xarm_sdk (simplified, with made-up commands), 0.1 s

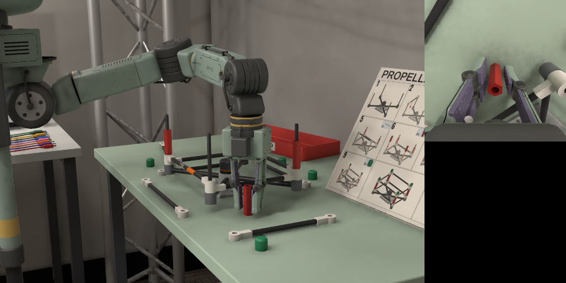R 466 -518 29, 0 0 -100, -53 85 0, 27. Base. Camera -239 -1395 389, 57 80 -21, 81 -58 -3
arm.set_servo_cartesian([466.4, -518.1, 28.8, -179.9, 0.1, -148.1])
arm.set_gripper_position(191)
base.move(0.0, 0.0, 0.0)

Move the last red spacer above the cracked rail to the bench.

arm.set_servo_cartesian([466.4, -518.1, 39.7, -179.9, 0.1, -148.0])
